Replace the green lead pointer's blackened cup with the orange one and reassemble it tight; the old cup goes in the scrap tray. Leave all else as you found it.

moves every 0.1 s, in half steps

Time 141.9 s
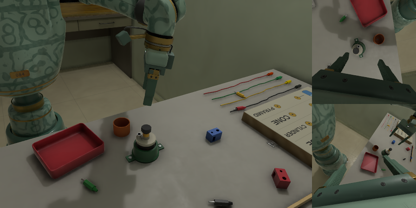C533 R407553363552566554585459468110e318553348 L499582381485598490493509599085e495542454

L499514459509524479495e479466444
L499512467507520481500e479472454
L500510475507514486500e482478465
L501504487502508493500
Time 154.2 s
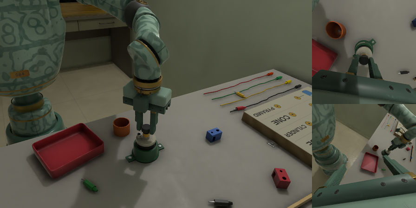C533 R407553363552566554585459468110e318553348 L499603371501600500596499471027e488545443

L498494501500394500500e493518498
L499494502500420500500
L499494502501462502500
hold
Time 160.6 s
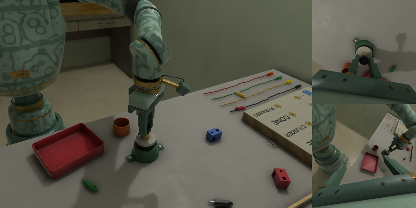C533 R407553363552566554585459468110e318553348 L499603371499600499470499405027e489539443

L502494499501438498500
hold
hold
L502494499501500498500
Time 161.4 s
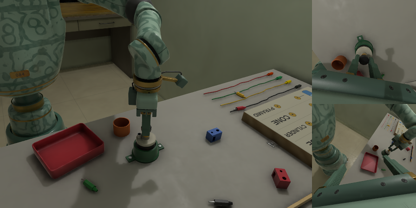C533 R407553363552566554585459468110e318553348 L499603371500600499510499401027e489541443

L501494502502402499500
L501494502504402499500
L501494502502402499500
L501494502502400499500
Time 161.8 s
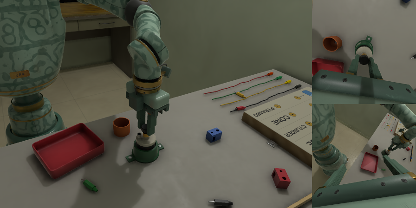C533 R407553363552566554585459468110e318553348 L499603371500600499575499434027e489543443

L501494502502402499500e493514496
L501494502500402500500
L499494502500402500500
L499494502500408500500
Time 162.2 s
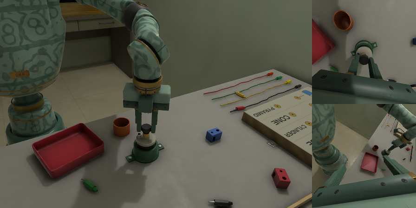C533 R407553363552566554585459468110e318553348 L500603371501600500600499504027e488546443

L499494502501444502500
L499494502500480500500
hold
hold
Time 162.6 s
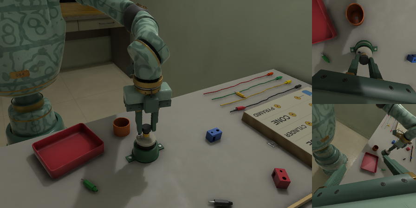C533 R407553363552566554585459468110e318553348 L500603371501600500596499529027e487547443

L499494502501500502513
hold
hold
hold
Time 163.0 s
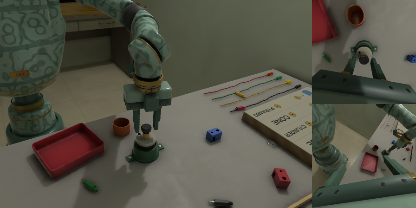C533 R407553363552566554585459468110e318553348 L499602371500600500596500529040e487547442

L500500500500508500500
L498500501500546500500
L499500502500584500500
L501498502500600500500
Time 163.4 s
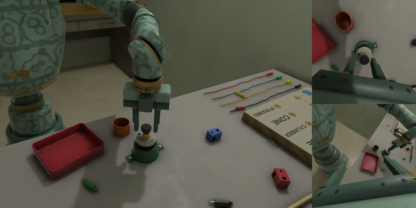C533 R407553363552566554585459468110e318553348 L499602371500600500599500485040e488545443

L500498500500606500500
L500500500500606500500
L500498500500606500500
L501498502501606502500
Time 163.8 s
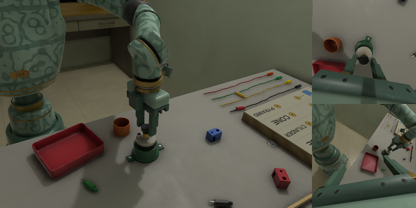C533 R407553363552566554585459468110e318553348 L499602371500600500557500418040e489542442

L499498502501604502500
L498500501500604500500
L500500500500606500500
L500498500500604500500
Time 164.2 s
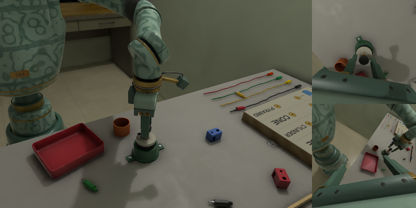C533 R407553363552566554585459468110e318553348 L499602371500600500490500400040e489539442

L500498500500604500500
L501498502501606502500
L499500502501606502500
L500500500500604500500
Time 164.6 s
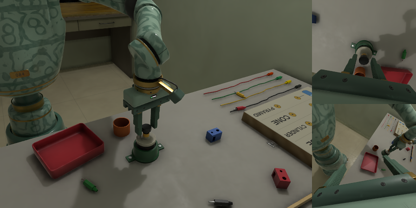C533 R407553363552566554585459468110e318553348 L499603371500600500422500438040e489537442

L500498500500606500500
L498498501501604502500
L498498501501606502500e500498500
L500500500500606500500
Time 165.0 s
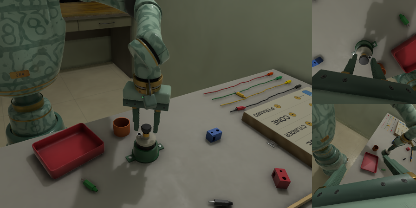C533 R407553363552566554585459468110e318553348 L499603371500600500403500524040e489535442

L501500502500606500500
L500498500501604502500
L501500502501606502500
L500498500500606500500
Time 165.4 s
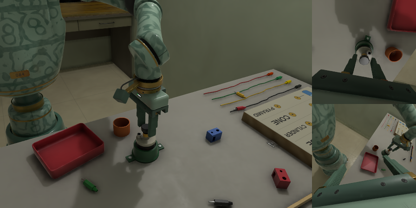C533 R407553363552566554585459468110e318553348 L500603371500600500450500586040e489533441

L498498501500606500500
L499500502502606501500
L500500500501604502500
L500498500500604500500
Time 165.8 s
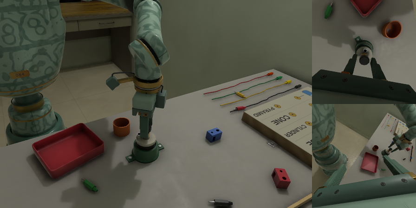C533 R407553363552566554585459468110e318553348 L499603371500600500528500596040e489532441

L499498502500596500500
L501500502500560500500
L500500500500520500500
hold
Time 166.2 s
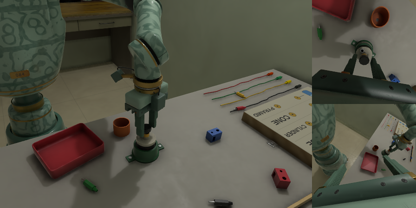C533 R407553363552566554585459468110e318553348 L499603371500600500561500579040e489531441

L499498502500500500460
hold
L500498500
hold
L500498500500492500500
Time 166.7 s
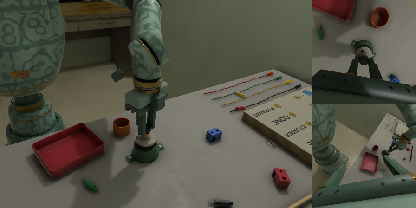C533 R407553363552566554585459468110e318553348 L499603371500600500561500579027e489531441

L500498500500460500500
L500498500500428500500
L500496500500412500500
L500496500499410498500
